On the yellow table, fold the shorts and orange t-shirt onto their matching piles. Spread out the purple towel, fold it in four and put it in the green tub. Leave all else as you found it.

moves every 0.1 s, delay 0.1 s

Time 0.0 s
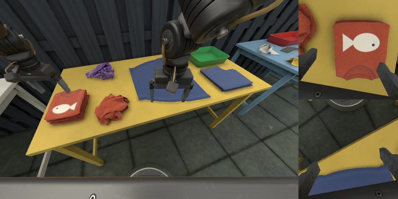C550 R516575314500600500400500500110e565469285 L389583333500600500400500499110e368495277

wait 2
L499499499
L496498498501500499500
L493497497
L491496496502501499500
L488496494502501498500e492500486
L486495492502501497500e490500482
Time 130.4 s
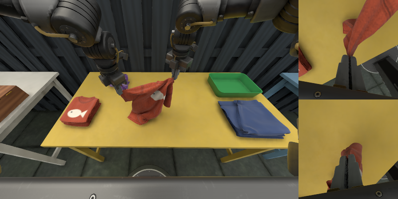C550 R532584361503600508571504430003e578502317 L464584332503600508571504430002e405496308

hold
hold
hold
hold
hold
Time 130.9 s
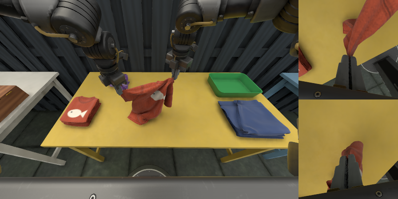C550 R532584361503600508571504430003e578502317 L464584332503600508571504430002e405496308

hold
hold
hold
hold
hold
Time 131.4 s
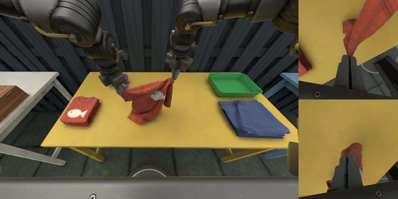C550 R532584361503600508571504430003e578502317 L464584332503600508571504430002e405496308

hold
hold
hold
hold
hold
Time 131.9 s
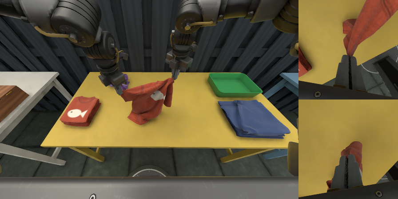C550 R532584361503600508571504430003e578502317 L464584332503600508571504430002e405496308

hold
hold
hold
hold
hold
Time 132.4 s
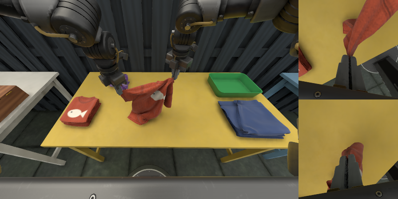C550 R532584361503600508571504430003e578502317 L464584332503600508571504430002e405496308

hold
hold
hold
hold
hold
R503504500 L502501500
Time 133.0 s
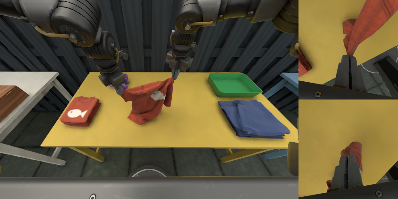C550 R532584361503600508571504430003e578502317 L464584332503600508571504430002e405496308

R506509500 L505503500
R510517500 L508506500
R512522501 L509508500
R511528500 L508509499
R507530500 L505510499
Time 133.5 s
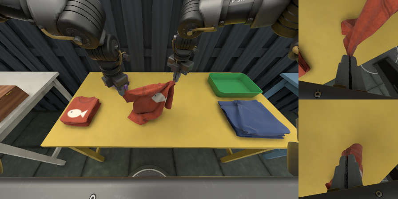C550 R536590361503600508571504430003e581505318 L466586332503600508571504430002e408497310

R500532499 L499511499
R492531498 L493512499
R484531496 L486513498
R479531495 L482513498
R477530495e481517510 L479512497
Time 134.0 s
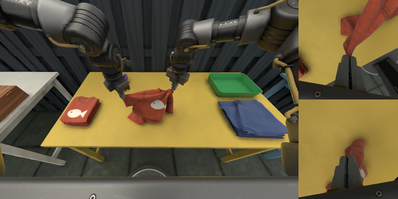C550 R534605360503600508571504430003e580515323 L465592332503600508571504430002e407501312

R477529495 L479512497
R477528495 L480511497
R477527495 L481511498
R476526495499499501500 L481511498499499501500
R475526495 L481511497498498501500
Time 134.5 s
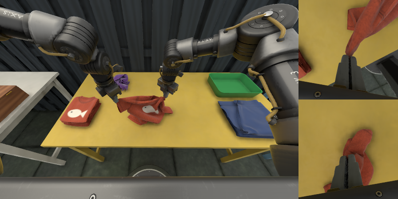C550 R523620358503600508571504430003e571524328 L455598331503600508571503430002e398505312

R475525495498498501500 L480510497498498501500e486506496
R474524495498498501500 L480510497498498501500e485505495
R473523494497497501500 L479509497497498501500e485506495
R473522494497497501500 L480509497497497501500e486507496
R475519495497497501500 L481508498497497501500
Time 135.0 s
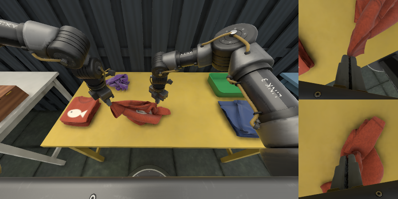C550 R511632355501600504574502432003e559534330 L445603329501600504574502432002e391508310

R477516496497498501500 L484507498497497501500
R483512497 L487505498
R487508498499499501500 L491503498
L495502499499499500500
R497501499
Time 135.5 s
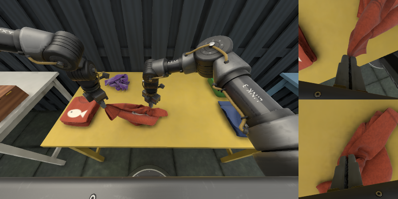C550 R501639354500600500576500435003e550540330 L438606329500600500576500435002e386511308

R500500500500500500500
L501499500
hold
hold
hold
R500500500500500500537
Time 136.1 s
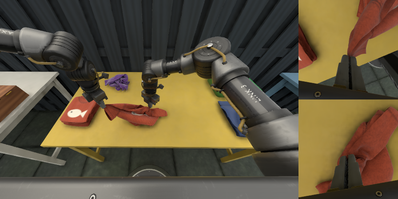C550 R500640354500600500576500435003e549541330 L438606329500600500577500436002e385512308

hold
hold
hold
hold
hold
hold
